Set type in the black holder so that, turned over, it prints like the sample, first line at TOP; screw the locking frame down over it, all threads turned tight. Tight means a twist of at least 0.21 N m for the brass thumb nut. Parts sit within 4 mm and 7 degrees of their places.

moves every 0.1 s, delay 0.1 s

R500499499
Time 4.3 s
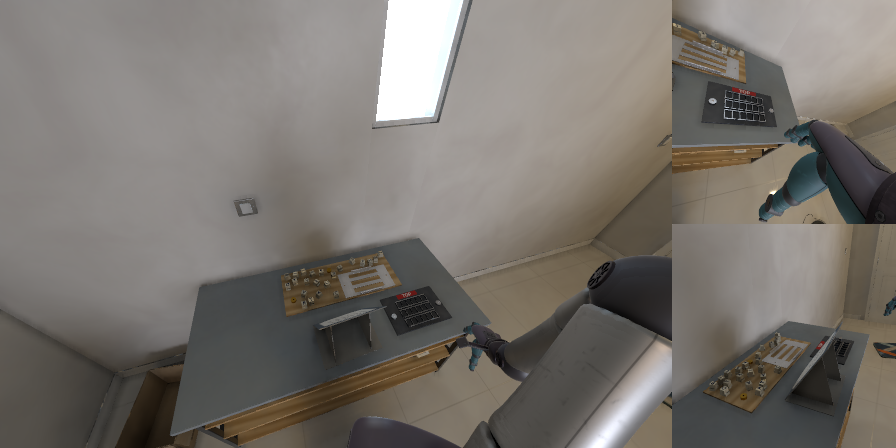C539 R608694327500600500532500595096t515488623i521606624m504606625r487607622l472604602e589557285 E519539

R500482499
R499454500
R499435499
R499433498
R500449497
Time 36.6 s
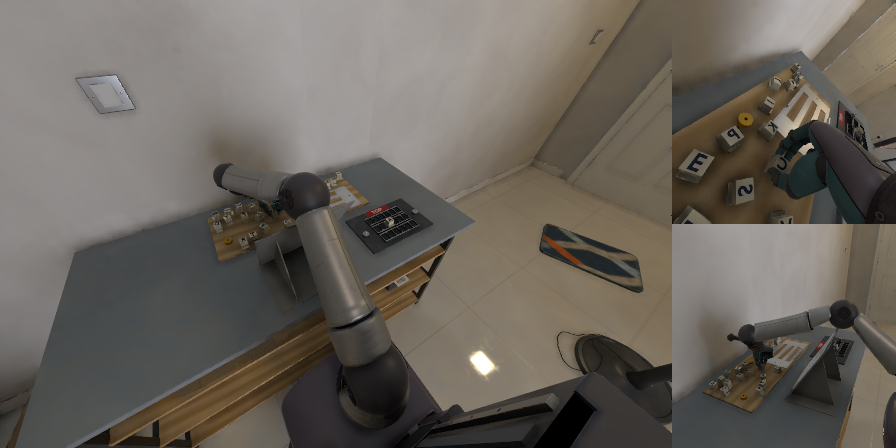C544 R439641414500600500578500563018t516531624i523564625m506563625r490540564l479540557e485568339 E469544

R507467500500498500500m499492497r500500497l501500498
R515472501500495500500l501500498
R531481502500490500500r500500497l500500498
R547490504500485500500
R564495505500479501500r500501497l500500498e559463482
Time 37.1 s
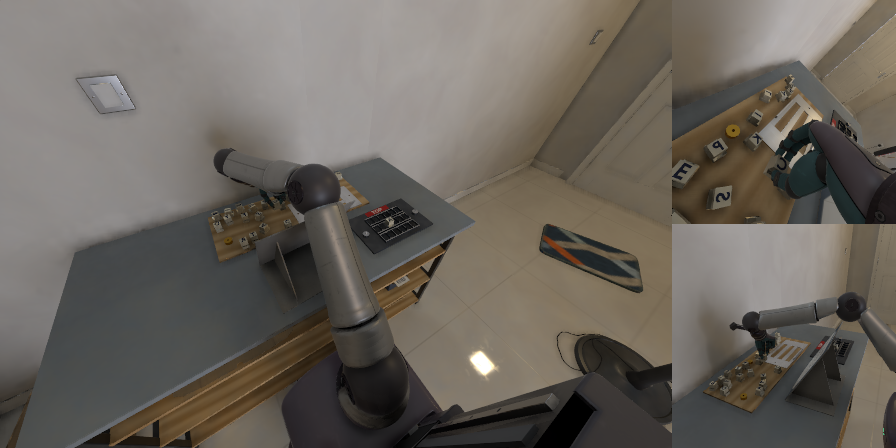C544 R447631415500600500572500570018t516530624i523563625m506562625r490540560l479540554e494560335 E469544

R576498505500475501500e566463477
R584499505500473501500r500501498l500501498e568466472
R586499505500472500500e564471469
R586499505500471500500e560478469
R586499506501471500500r500501499l500501499e558485470
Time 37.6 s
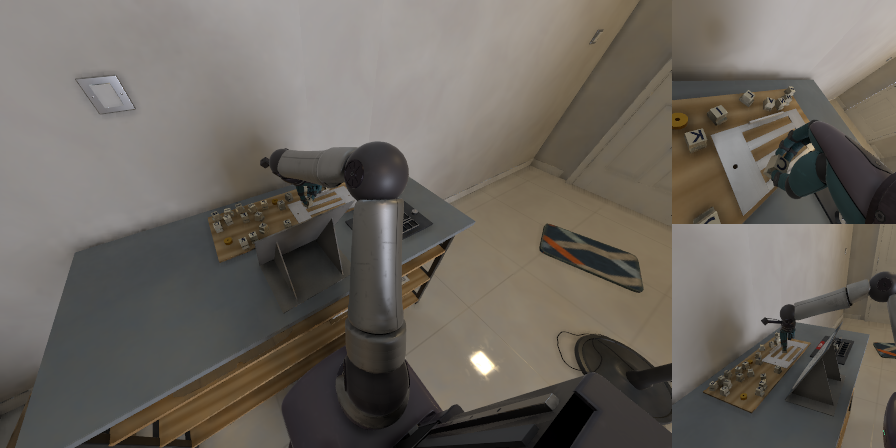C544 R480631418500600499540501592018t516530624i523563625m506562625r490541557l478541552e520546324 E469544

R586499506501472500500e558492474
R586499506501472500500e561500478
R586499506500472500500r499501499e569510483
R587499506500472500500e577522486
R587499507500471500500e584535488
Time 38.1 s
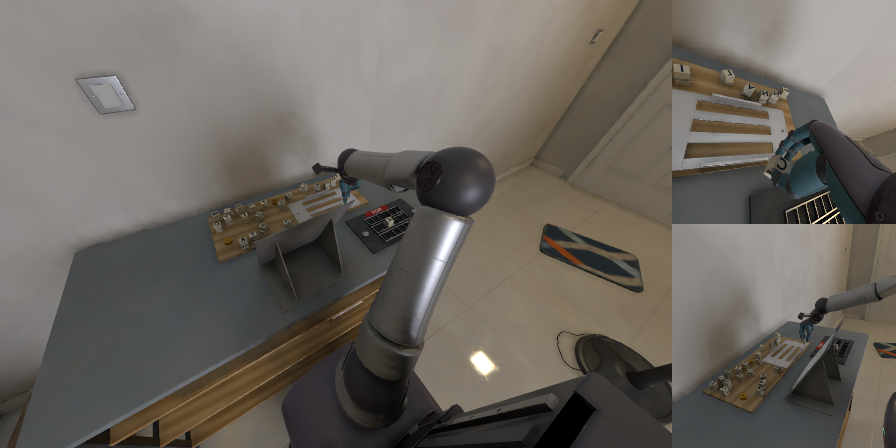C544 R516631421500600499500501600018t516530624i523563625m506562625r490542556l478541551e547547316 E469544

R587500506501471501500e586547490
R586501506501472501500e581557492
R583502505501473500500e569561495
R573503504501476500500
R559504503500480500500
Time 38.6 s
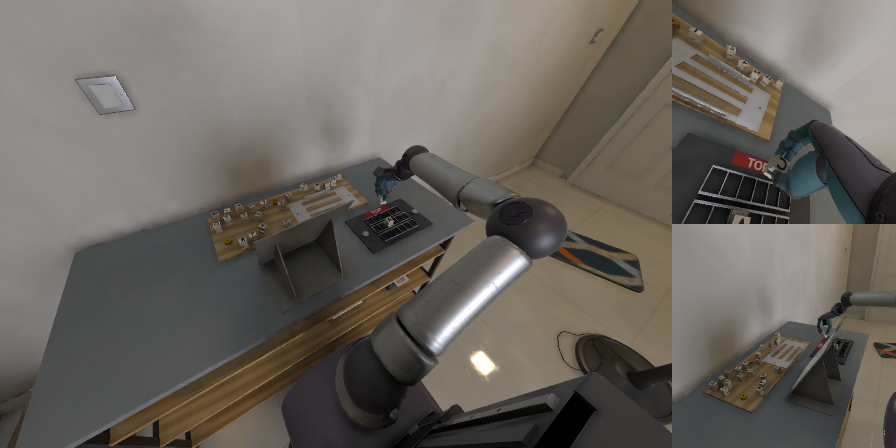C544 R550631423500600500461500592018t516530624i523563625m506562625r489542556l478541551e578569313 E469544

R540504502500486500500
R523503501500491500500
R510505500
R504506500
R501507499
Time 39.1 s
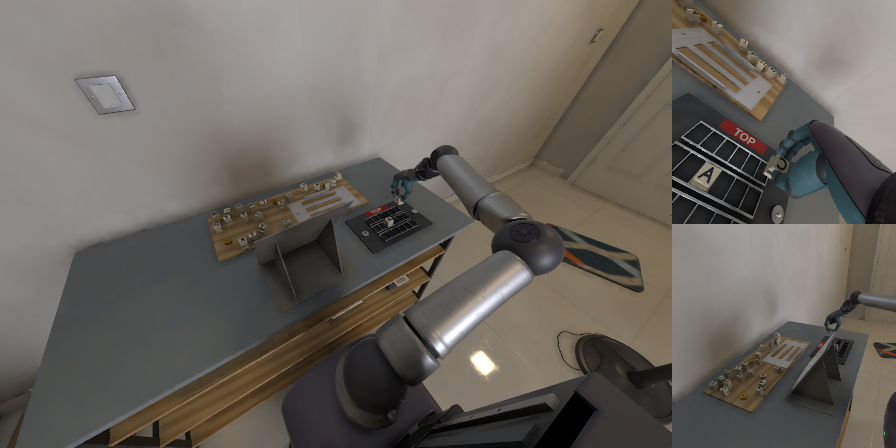C544 R561634424500600500449500586018t516530624i523563625m506562625r489542556l478541551e583578314 E469544

R500506499
R499504499
R499503499
hold
hold
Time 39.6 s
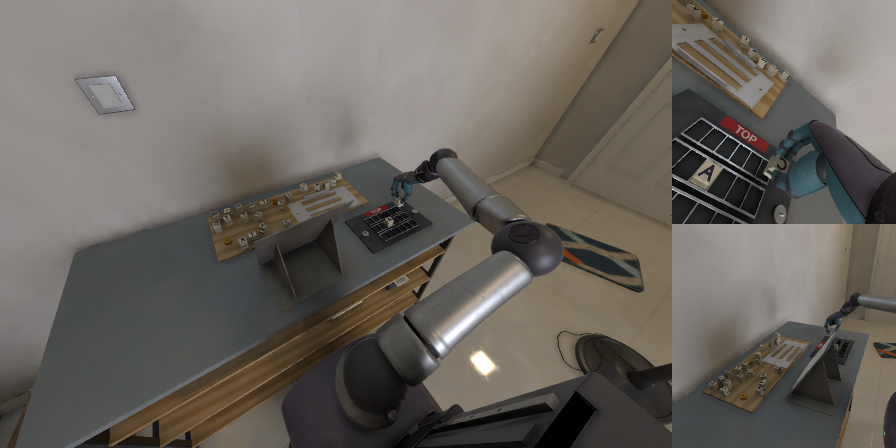C544 R561636424500600500449500586018t516530624i523563625m506562625r489542556l478541551e584579314 E469544

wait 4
R499498499
hold
Rt499512497m500492497
R499499499
hold
hold
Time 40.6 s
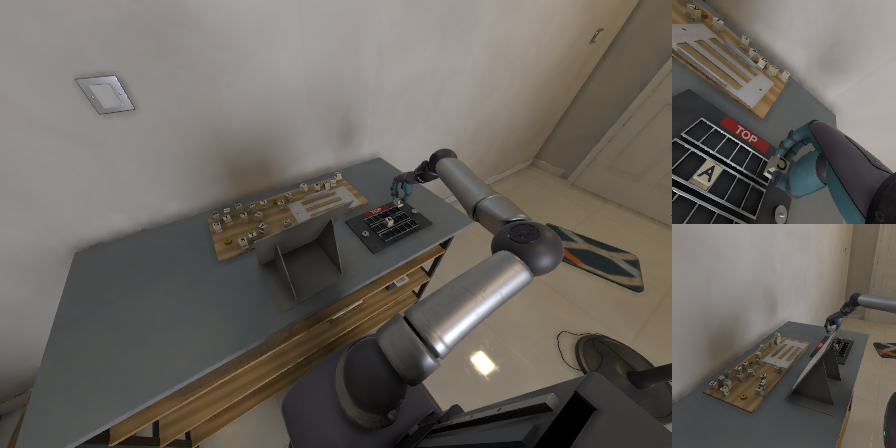C544 R561636424500600500449500586018t515530624i523563625m506562625r489542556l478541551e584578314 E469544

R499504498502497500500
R500509498504495500500
R500513498504494500500
R500513498503496500500
R499512499502498500500
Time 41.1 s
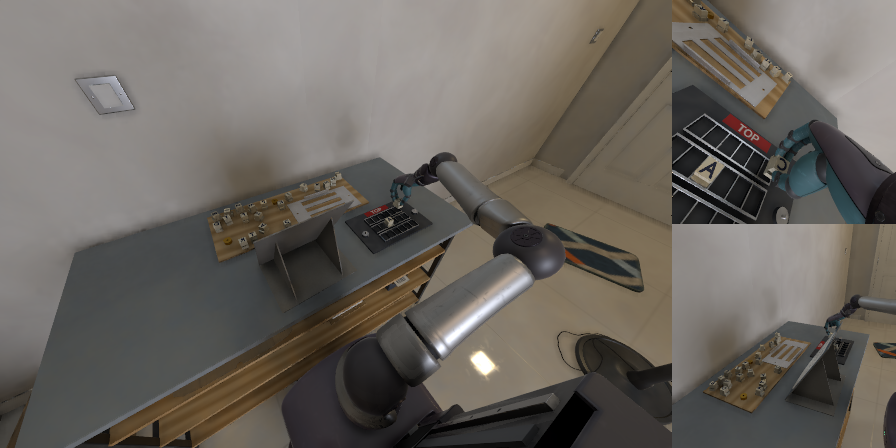C544 R561639424500600503445497583018t515530624i523563625m506562625r489542556l478541551e586581313 E469544

R499511499
R500510499
R500509499
R500508499
R499507499
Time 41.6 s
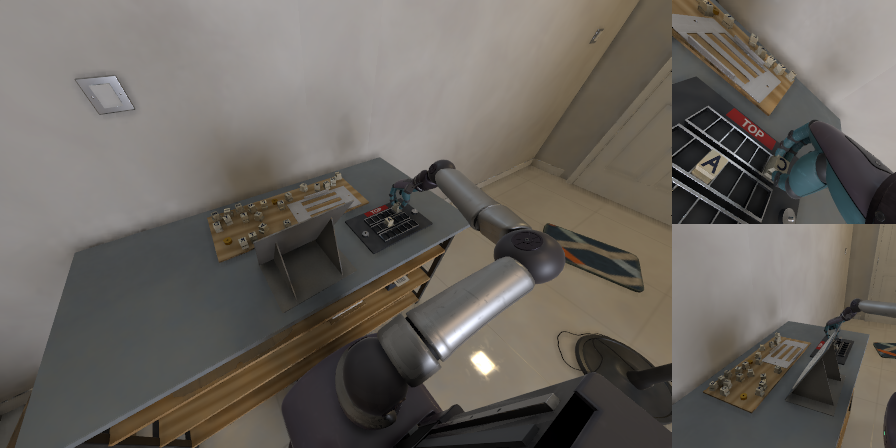C544 R561643424499600505444496583018t515530624i523563625m506562625r489542556l478541551e587583313 E469544

hold
hold
R500500499
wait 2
Rt501506498i500498499m500496498
R500498499t500499500i500499500m500499500
R500494499t500498500i500502500m500502500
R500487499t500496500i500504500m500504500
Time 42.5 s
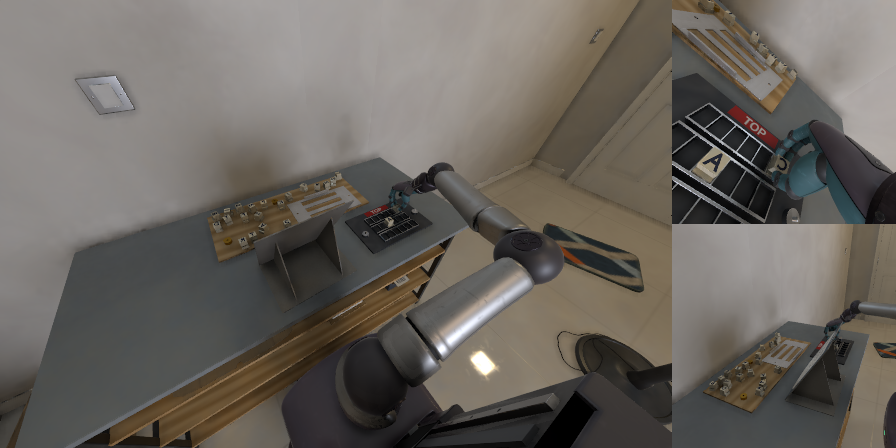C544 R561645424500600505444496583020t515529624i524563625m506562626r489542556l478541551e587583313 E469544

R499476499e498494498
R498467499m500504500r500500501l500500501
R493467500t500499500m500502500r500498503l501499504
R485471501t500501500r500498506l500499503
R470481504501499500500r500499504l501498505
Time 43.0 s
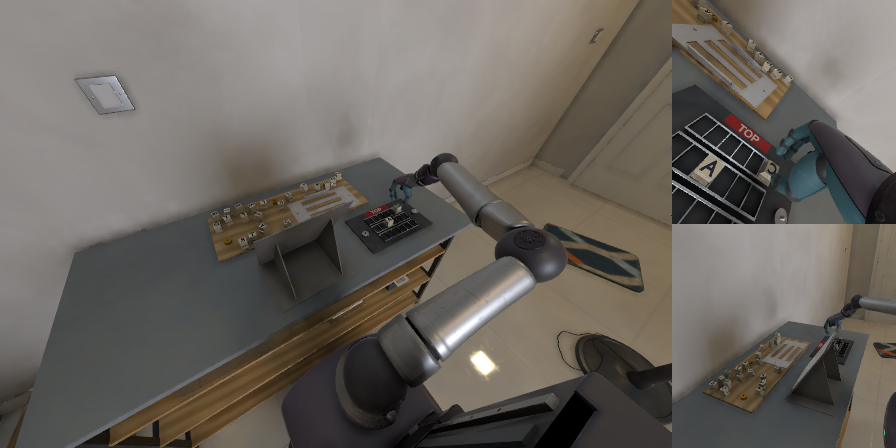C544 R560635424500600505444496583027t515525624i524567625m506567625r490541558l478541553e585579313 E469544

R454489505502499499500
R438495507502498499500r500500502l501499504
R425498508503498499500l500500502e477483518
R419499508503498499500r500500502l500500502e473483521
R416499508503498499500r500500502e468482523
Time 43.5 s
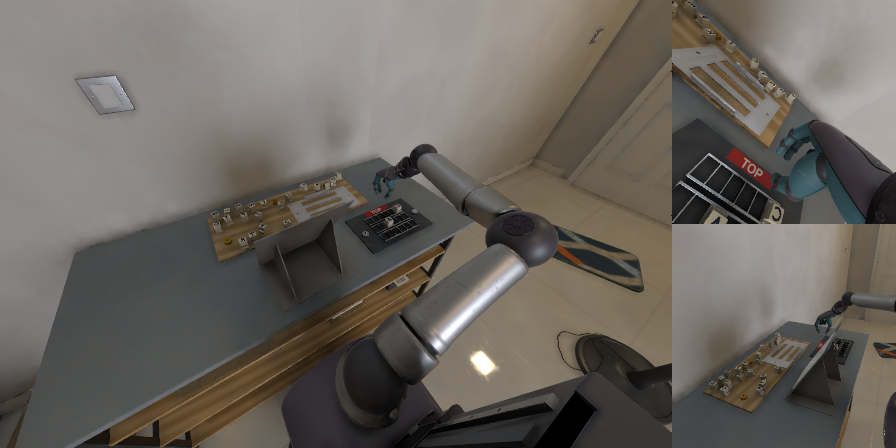C544 R538631427501600507442495582026t515526624i524567625m506567625r490540563l478539558e577572319 E469544

R417499506503498499500r500500502e463481524
R417499504503499499500r500500502e460481523
R418499502503499499500
R418499500503498499500
R419499497503498499500
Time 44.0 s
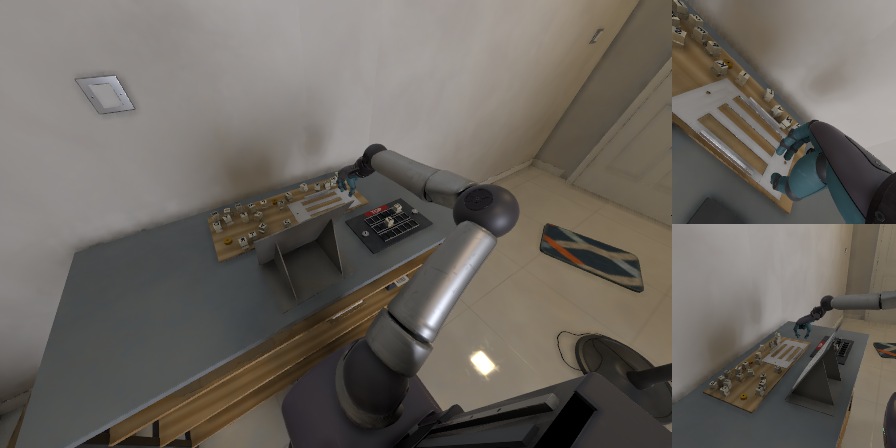C544 R503631430502599511441493580026t515526624i524567625m506567625r490540566l478539559e560565328 E469544

R419499495504498499500
R420499492504498499500e450485515
R421499490504498499500e449488513
R422499487503498499500e449489511
R423499485503498499500e447491508
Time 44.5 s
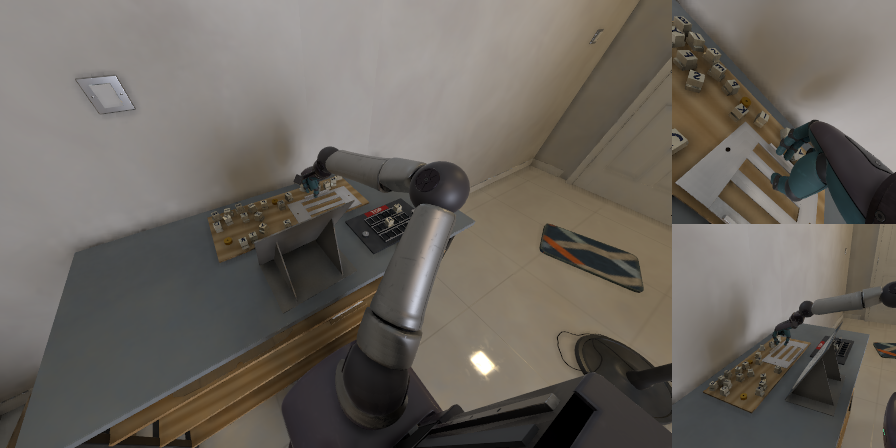C544 R470631428503599515438490578026t515526624i524567625m506567625r490540566l478539559e539559335 E469544

R424498482503498499500e447492506
R425498480504499499500e447494503
R425499477504499499500
R426499475503498499500
R426501474503498499500
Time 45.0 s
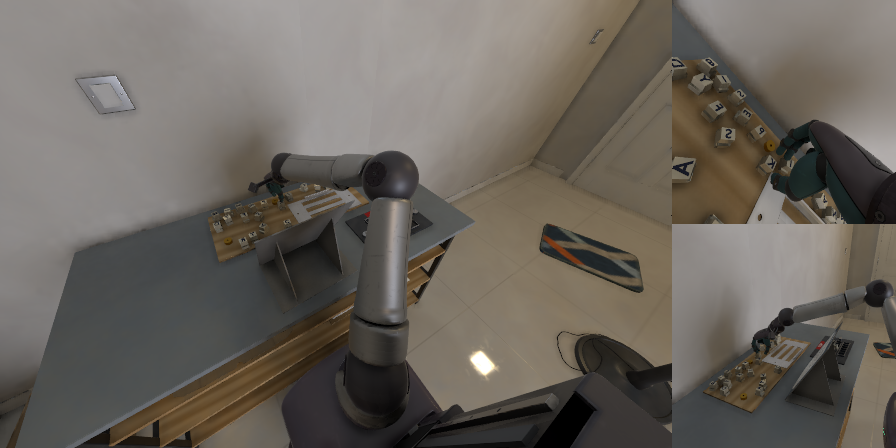C544 R438631421505598519436488576026t515526624i524567625m506567625r490540566l478539559e517556336 E469544

R427502473503498499500
R429505471503498499500e449508499
R432505471503498500500e452510499
R441506474503499500500e457512499
R451506478503499500500
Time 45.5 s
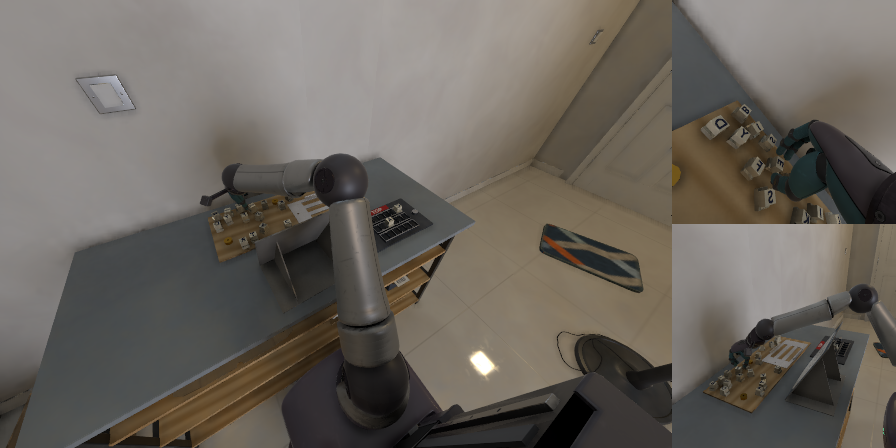C544 R408633410505597523434486574026t515526624i524567625m506567625r490540566l478539559e496559336 E469544

R467505485
R481503491
R492501496
hold
hold
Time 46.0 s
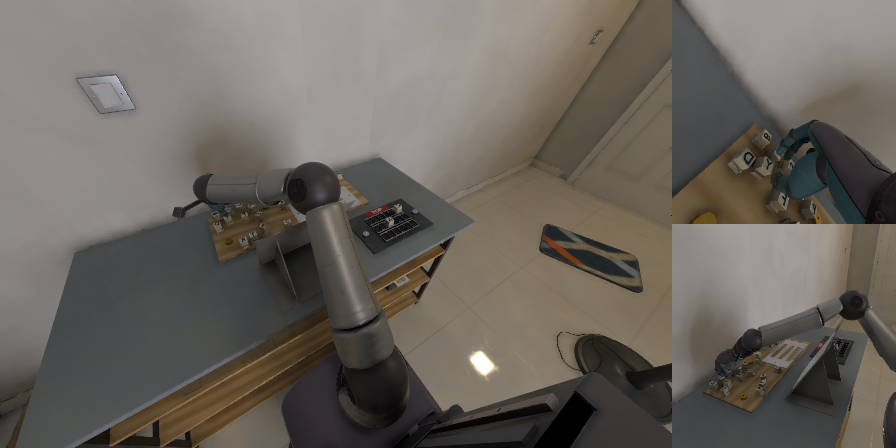C544 R396635405506597525433485573026t515526624i524567625m506567625r490540566l478539559e489561335 E469544

hold
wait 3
R503499500
hold
hold
hold
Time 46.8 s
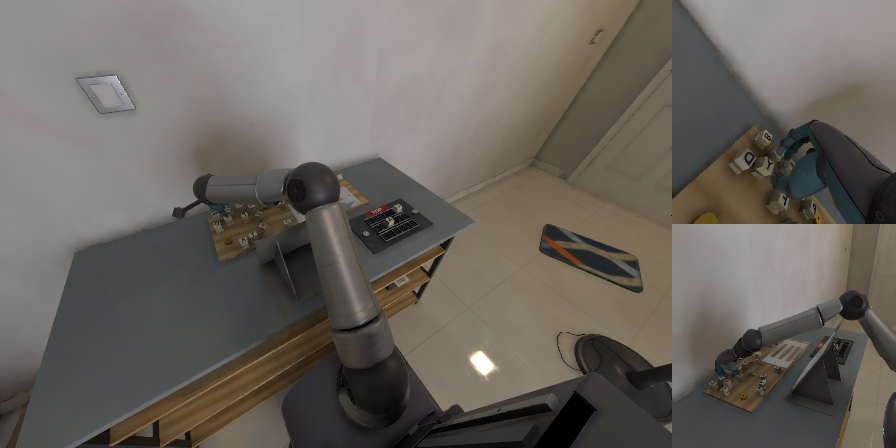C544 R397635405505597525433485573026t515526624i524567625m506567625r490540566l478539559e490561335 E469544

hold
R500505503
R499510507
R498515509
R498517508
R499516505
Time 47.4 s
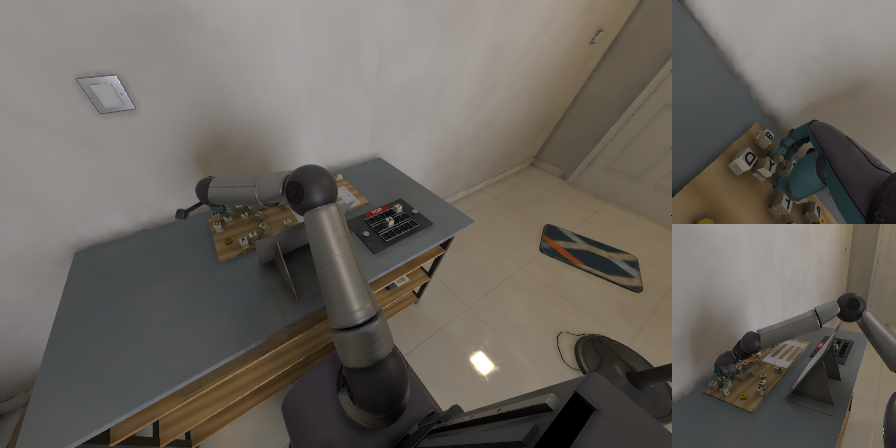C544 R396639407505597525433485573026t515526624i524567625m506567625r490540566l478539559e488564337 E469544

R501515502
R501513501
R501510500
R501508500
R501505499
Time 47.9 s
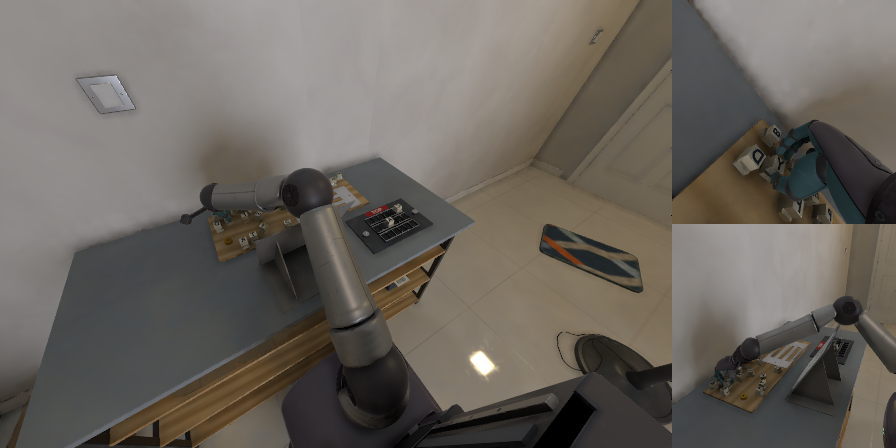C544 R396645408505597525433485573026t515526624i524567625m506567625r490540566l478539559e486566337 E469544

R501503499
hold
hold
hold
Rt500505500i500495500m500495500
R501500500
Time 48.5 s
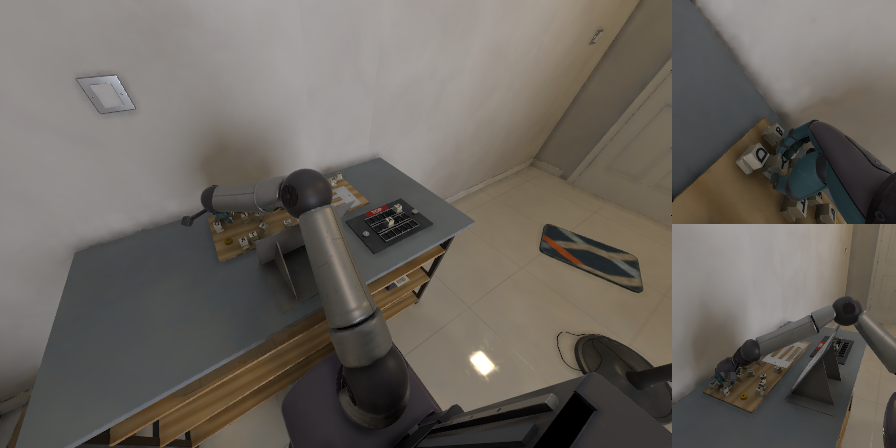C544 R396646408505597525433485573024t515527624i524566625m506567625r490540566l478539559e486566337 E469544

Rt500505500i500495500m500495500
R501501500t500501500i500499500m500499500
Rt501506498i500498499m500497498r500500499
R501498500t501511497i499495499m500495498r500500497l501500497
R501491499t501513496i499494498m500494497
R501482499r500500497
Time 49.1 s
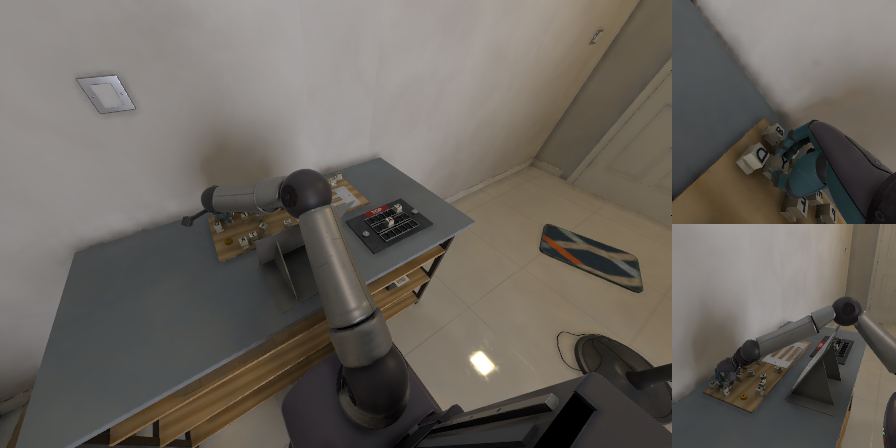C544 R395646408505597525433485573018t515530624i524563626m506563625r490540564l479539558e486566337 E469544

R501471499t501513497i499493498m500494498r500500497l501501498e507494499
R503465500500501500500l501501498e509493499
R508465500499502500500r500500497l501501498
R515468500498503499500t501513496m499494498r500501497l500500498
R529471500495505498500
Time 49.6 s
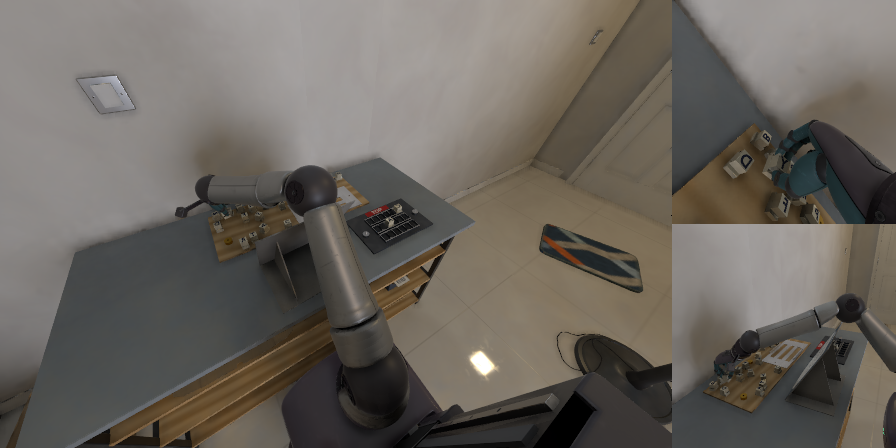C544 R397635408506597525434485574018t515530625i524563625m507563625r490540560l479540554e490562336 E469544

R543473501493508497500r500501497l500500498
R560476501490511496500
R571480501488513496500e540481492
R578483501487514496500r500501499l500501499e543483492
R581488502486514496500
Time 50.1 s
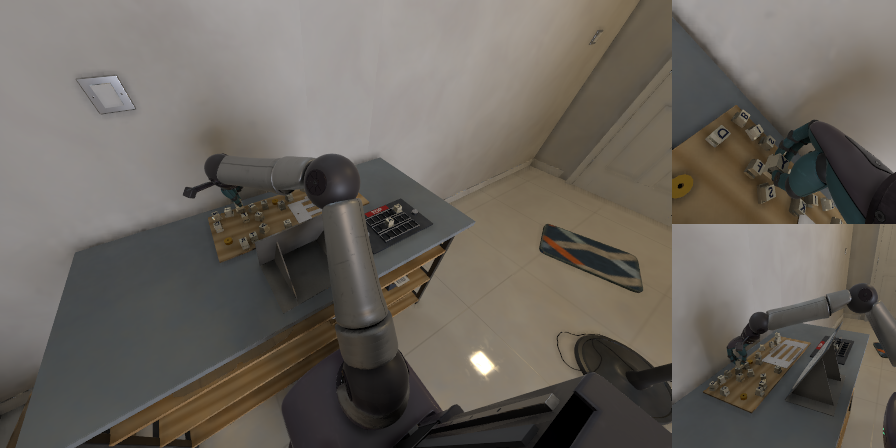C544 R418625408513598512445497583018t515530624i524563625m506563625r490541557l479540552e504554333 E469544

R582492502486514497500
R582496501485515497500
R583498501485515498500
R583499501485515498500e536494492
R583499501485515499500e536497493
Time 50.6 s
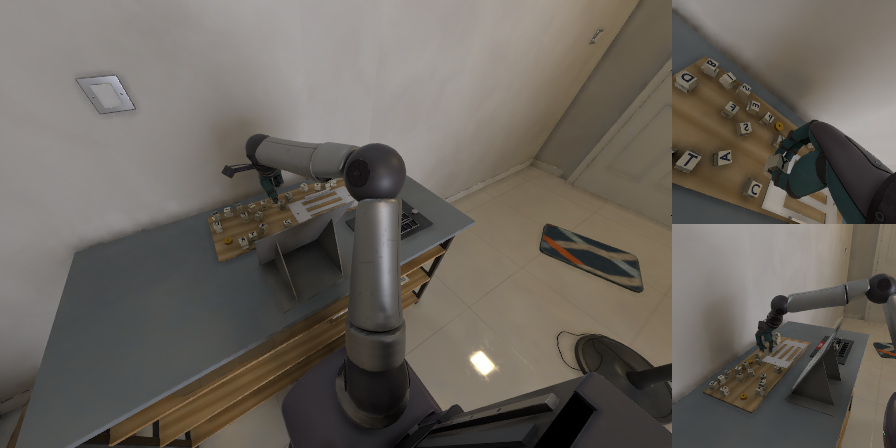C544 R452622408516598488463517591018t515530624i524563625m506563625r490542556l478541551e520549328 E469544

R582500501486515499500e534499494
R582500501486515500500
R582500501486515501500
R582500501486514501500
R579500501486514502500
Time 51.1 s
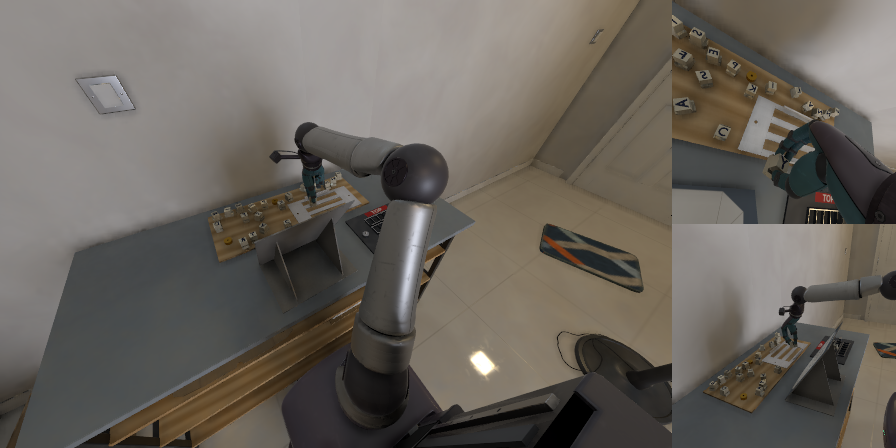C544 R486622408511593466484536592018t515530624i524563625m506563625r490542556l478541551e533549325 E469544

R569500501488512502500e526509502
R556500500491510502500
R538499499496504500500
R523499498502498499500
R517498497510491497500
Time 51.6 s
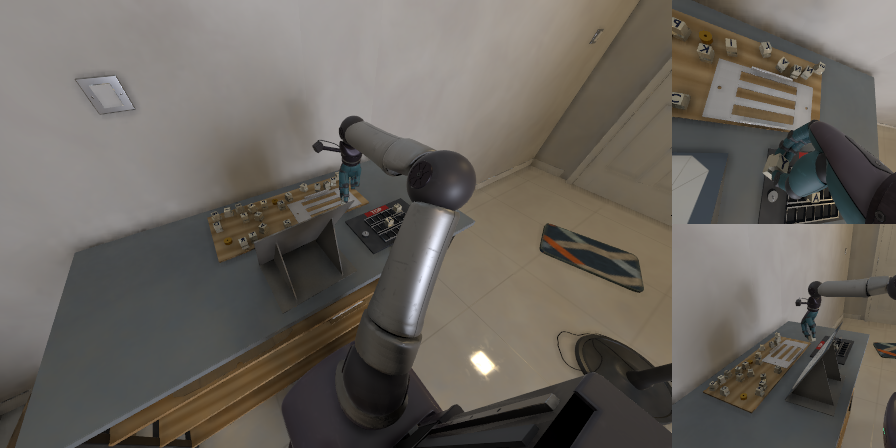C544 R510622407503588453495548588018t515530624i524563625m506563625r490542556l478541551e541551324 E469544

R519498496518486497500
R526498495525481497500
R531499493530477498500
R535504493532475499500
R535511493532475501500e538497451
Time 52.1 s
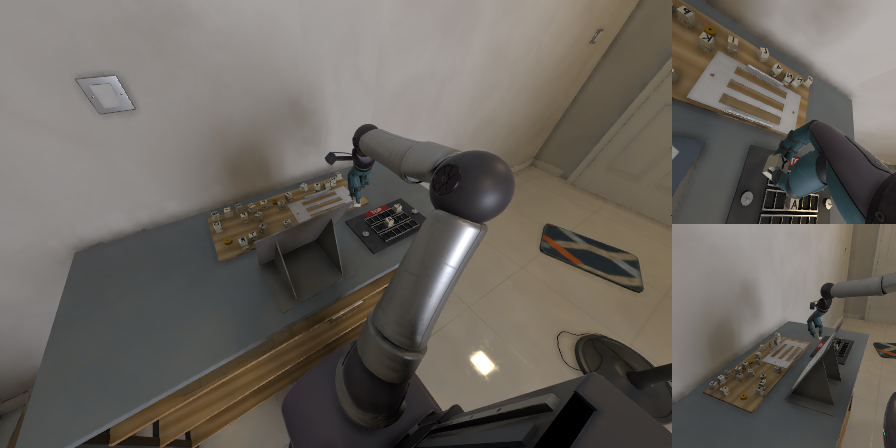C544 R521622407515597483474520594018t515530624i524563625m506563625r490542556l478541551e547543306 E469544

R532520494528478503500
R527526495523482504500
R518525496516488503500
R510521497510493502500
R504516498
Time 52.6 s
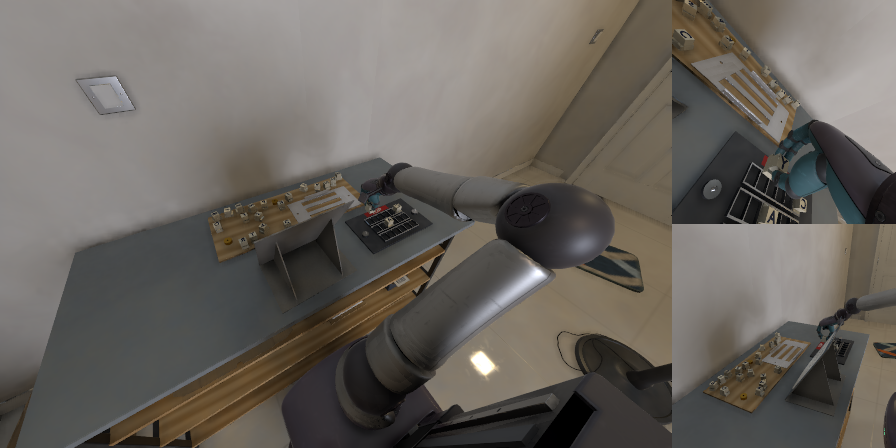C544 R532631407511597521449487585018t515530624i524563625m506563625r490542556l478541551e565549296 E469544

R501512499
R500509500
R500507500
hold
R500502499
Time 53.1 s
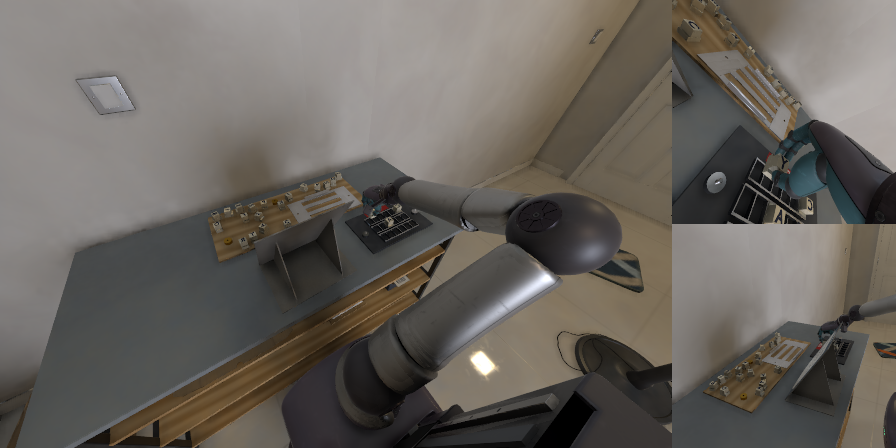C544 R532636407510597523447485584018t515530624i524563625m506563625r490542556l478541551e567550297 E469544

R500501499
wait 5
R499499499
hold
hold
R499504499500498500500
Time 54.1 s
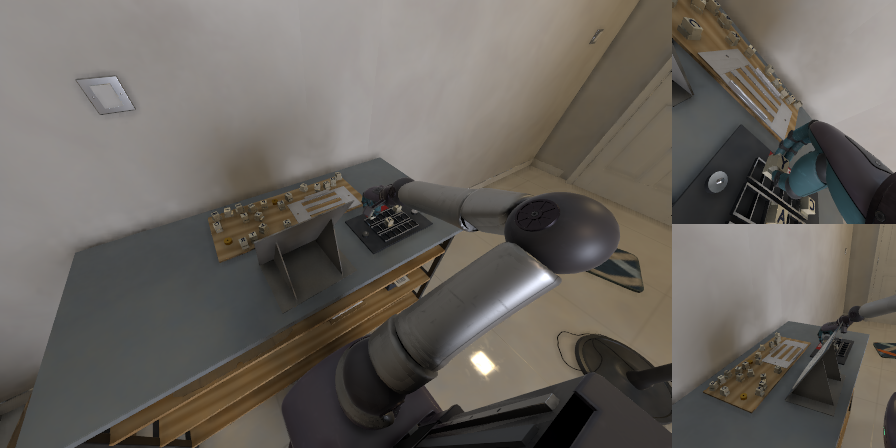C544 R532637407510597523448485584018t515530624i524563625m506563625r490542556l478541551e566550298 E469544

R499509499499498501500
R500513500499498501500
R500514500
R500513500
R499511499
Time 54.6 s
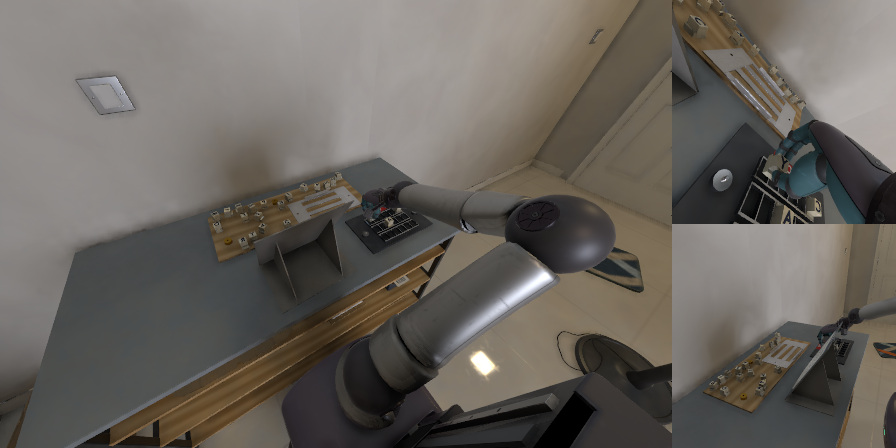C544 R532641407509597523446485583018t515530624i524563625m506563625r490542556l478541551e569553300 E469544

R500509499
R500508499
R500508499
R499507499
R500505499
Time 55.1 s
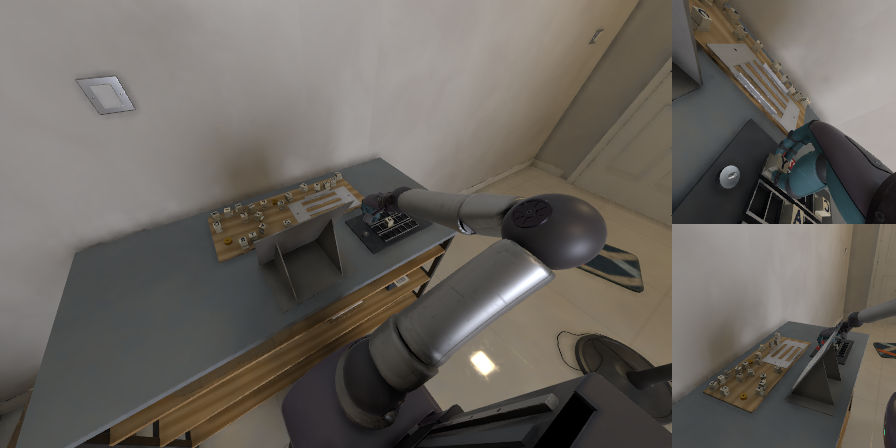C544 R532645407509597523446485583018t515530624i524563625m506563625r490542556l478541551e569554302 E469544

hold
hold
hold
Rt500506498i500496499m500497499
R499499500t500499500i500499500m500499500
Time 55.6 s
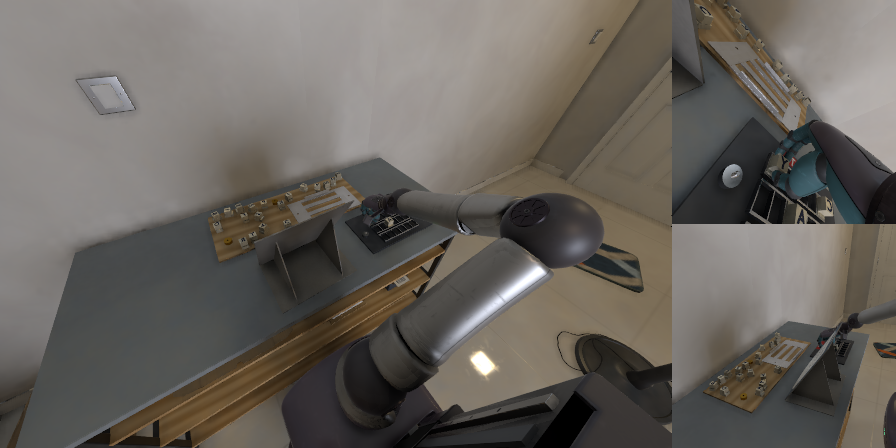C544 R532646407509597523446485583018t515530624i524563625m506563625r490542556l478541551e569554302 E469544

R499494500t500498500i500502500m500502500
R500488499t500497500i500504500m500504500
R500476499t500498500
R500469500i500502500
R498472505497500501500i500501500r500498503l500499502
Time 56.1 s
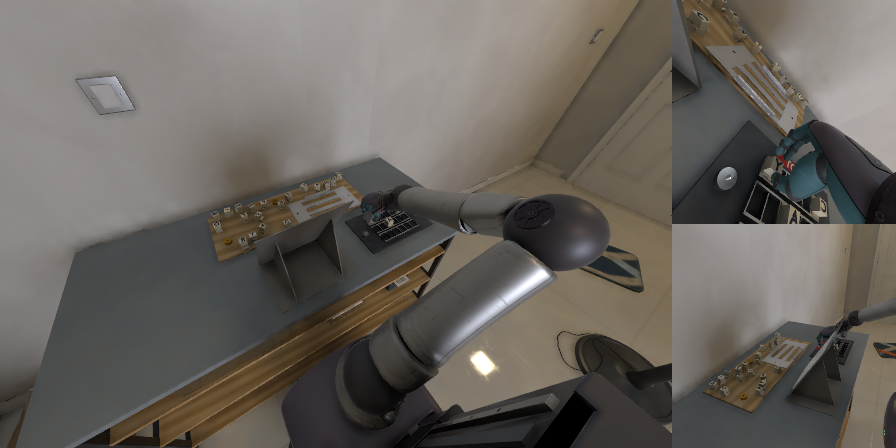C544 R532640407509597523446485583025t515527624i524567626m506567625r490542556l478541551e569552299 E469544

R494481512493502502500r500498506l501498505
R483488521485506505500r500500505l500499504
R467489525480510507500r500500503
R447488519478515509500r500500502l500500502e461495543
R432488507479518509500r500500502
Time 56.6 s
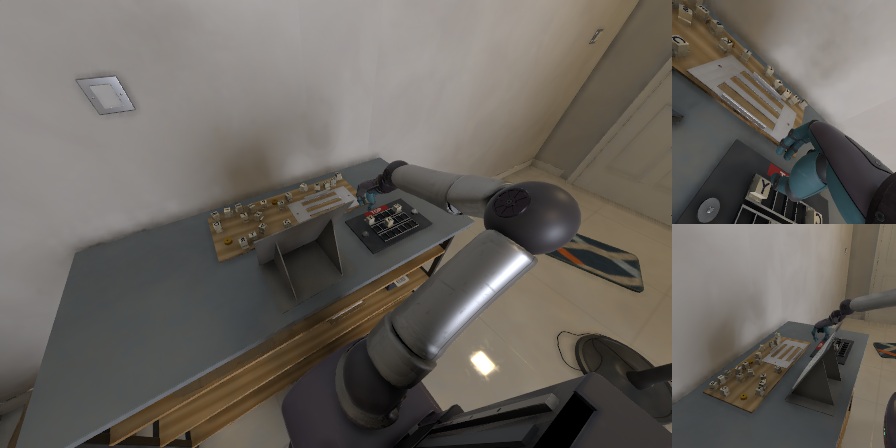C544 R523634414502600502455499589026t515526624i524567626m506567626r490541562l478540556e561552310 E469544

R423490493483520508500r500500502
R420492484488520507500r500500502l500500502
R420495478493520505500r500500502
R421497475497520503500e444479495
R421499474499520502500r500500501l501500501
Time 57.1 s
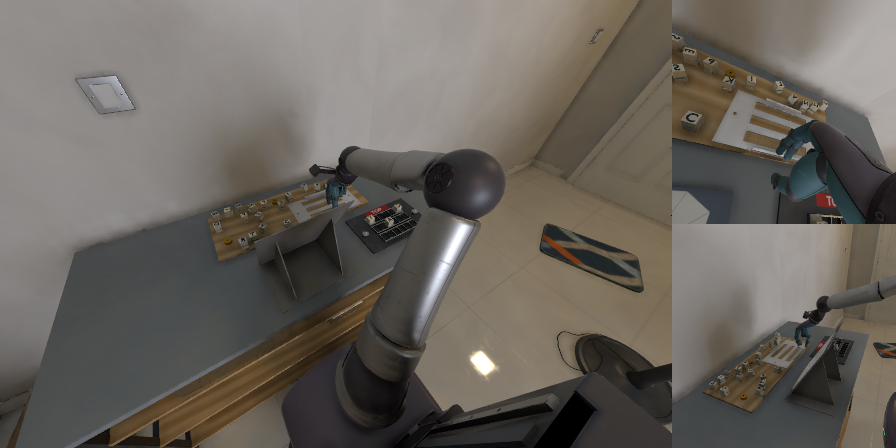C544 R490631408490598485481513597026t515526624i524567626m506567626r490541565l478539559e538544315 E469544

R420500473501521500500
R420501474503522498500
R419501475504523496500
R419502478505524494500e439505507
R421504482506525493500e438513516
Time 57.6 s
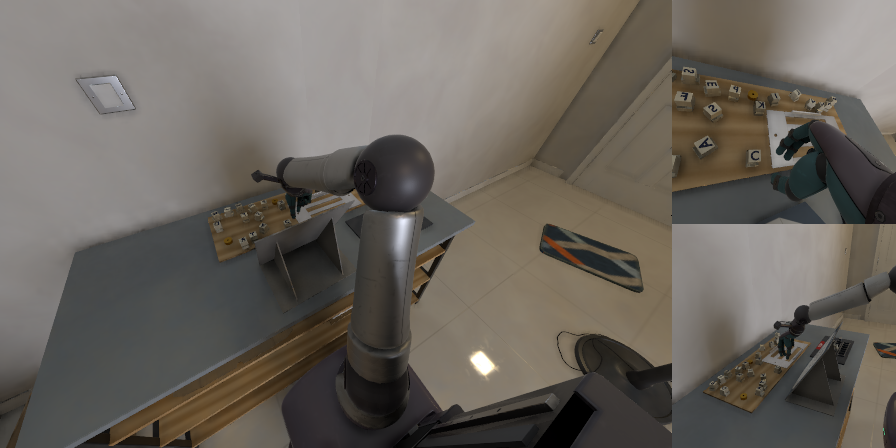C544 R456631398490599491513510599026t515526624i524567626m506567626r490541566l479539559e513540313 E469544

R430506488506523492500e440520521
R442506493506521492500e443524520
R460504497504515493500e457521516
R476503499503510495500
R490501500
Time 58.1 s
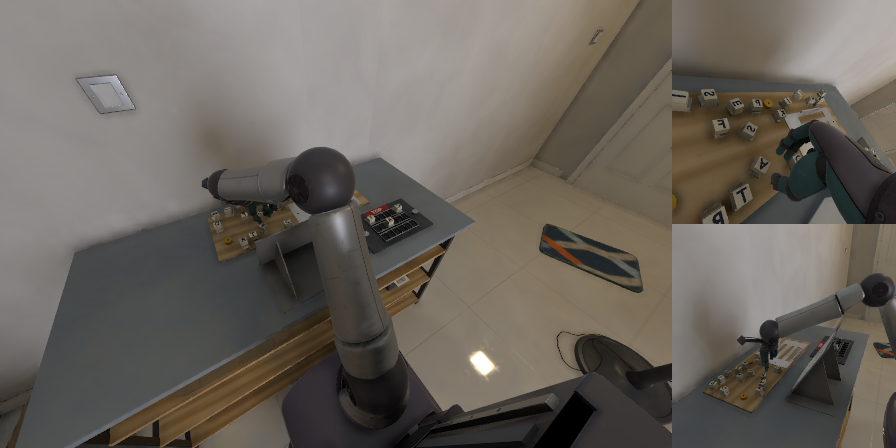C544 R434634395500600500540500592026t515526624i524567626m506567626r490541566l479539559e493548321 E469544

hold
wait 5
R502499500
hold
hold
hold
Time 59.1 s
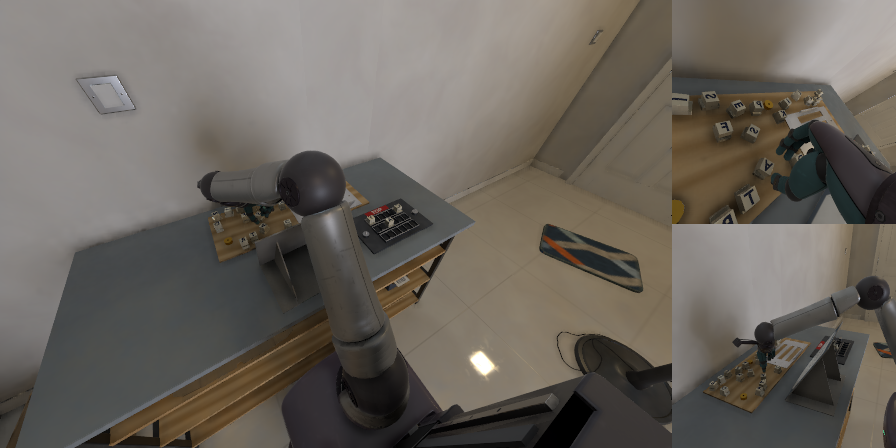C544 R433634396500600500541499591026t515526624i524567626m506567626r490541566l479539559e491549321 E469544

R501508502t500498500i500502500m500502500
R500517504499500501500
R500526504
R500527504500501501500
R501522502
R501514501
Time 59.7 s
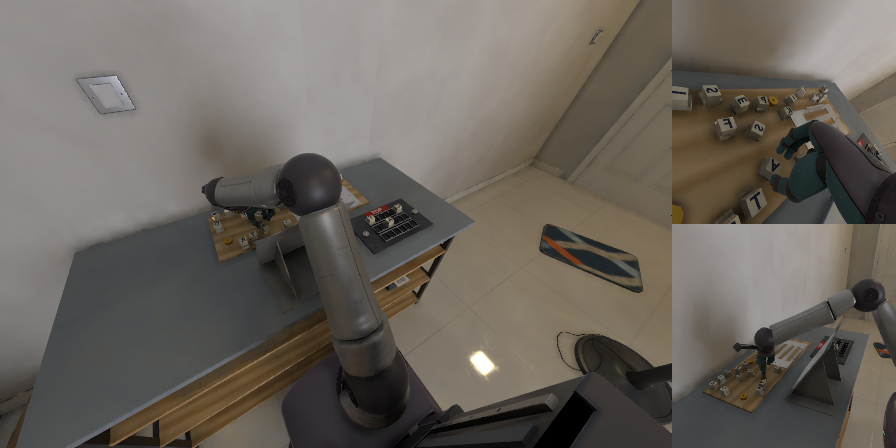C544 R433642397500600500542500591030t514524624i524569626m506569626r490541566l479539559e489552324 E469544

R501507500500500500500
hold
hold
hold
R501500499t501505500i500494500m500495500
hold
